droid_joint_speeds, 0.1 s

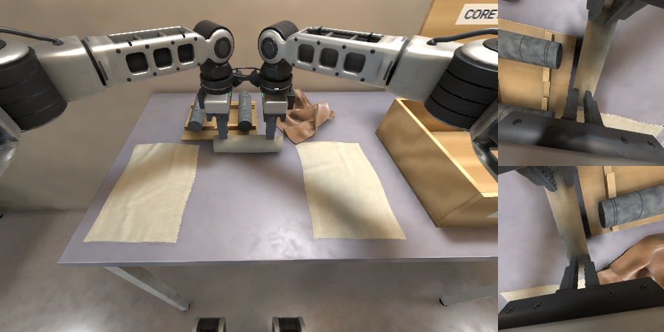R joints 90 13 -94 65 92 -86 -37, 535 -55 55, 0 0 -100, 100 -1 0, 12. L joints 90 15 -94 66 92 -87 -39, 536 65 55, 0 0 -100, -100 1 0, 12. Torso joints 378. Base. Head 0 49. Camera 117 0 398, 66 0 -75, 0 -100 0

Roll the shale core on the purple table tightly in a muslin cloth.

[-0.01, -0.08, 0.01, -0.22, 0.00, -0.01, -0.13, 0.89, -0.01, -0.09, 0.02, -0.21, 0.00, -0.01, -0.12, 0.89, 0.000, 0.000, 0.000, 0.00, 0.00, 0.00]
